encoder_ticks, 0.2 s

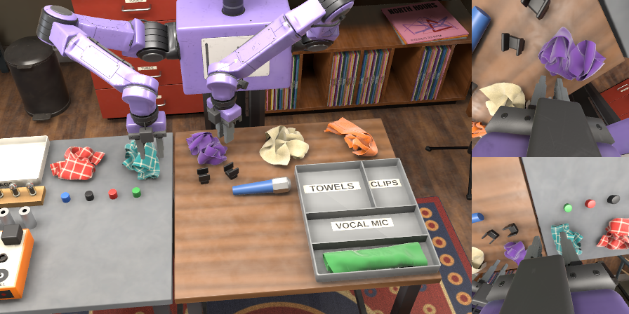R joints 148 55 42 118 -32 -97 76, 420 -249 133, 0 0 -100, 1 -100 0, 39. L joints 141 2 61 115 -26 -64 48, 307 -49 67, 0 0 -100, -80 -60 -1, 20. Torso joints 615. Base. Camera 1461 -80 1177, -69 4 -72, 8 100 -2
3733,2677,2526,3385,1683,939,2910,39,3651,2072,2742,3355,1750,1319,2589,20,615,0,0,2048

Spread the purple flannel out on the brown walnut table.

3732,2677,2526,3385,1682,940,2909,39,3637,2073,2746,3360,1728,1322,2572,20,616,0,0,2048
